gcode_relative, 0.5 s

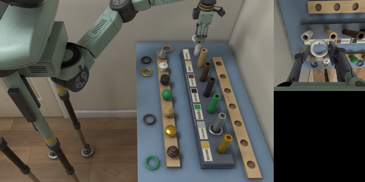R 773 251 196, -1 -2 -100, -3 -100 2, 54. Base. Camera 475 -631 901, 1 62 -78, 100 -1 0

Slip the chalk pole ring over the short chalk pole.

G91 G1 X21.5 Y37.3 Z-14.6 A0.2 B-0.1 C1.4 S44.7
